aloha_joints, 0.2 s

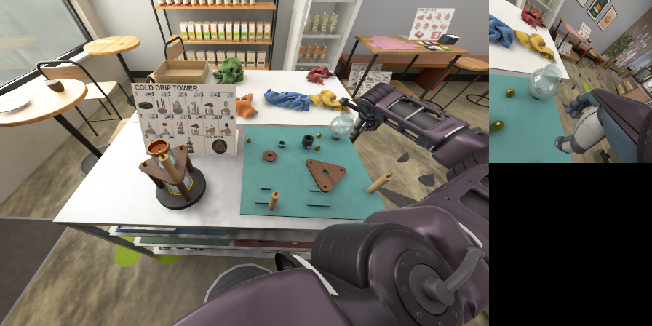R joints 109 98 -111 91 51 -78 78, 340 -627 986, 0 -1 -100, 18 -98 1, 40, tips 12 13 104, 20 66 105, 6 66 105, -8 34 56, -18 32 50. Torso joints 681. Base. Head -28 52. Camera 117 -37 1396, 55 -29 -78, -46 -89 0
[1.904, 1.718, -1.943, 1.584, 0.886, -1.357, 1.354, 0.50, 0.012, 0.013, 0.104, 0.020, 0.066, 0.105, 0.006, 0.066, 0.105, -0.008, 0.034, 0.056, -0.018, 0.032, 0.050, 0.681, 0.000, 0.000, 0.000, -0.481, 0.900]

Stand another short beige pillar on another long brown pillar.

[1.901, 1.715, -1.947, 1.570, 0.891, -1.345, 1.348, 0.50, 0.012, 0.013, 0.104, 0.020, 0.066, 0.105, 0.006, 0.066, 0.105, -0.008, 0.034, 0.056, -0.017, 0.032, 0.050, 0.681, 0.012, 0.018, -0.064, -0.481, 0.900]
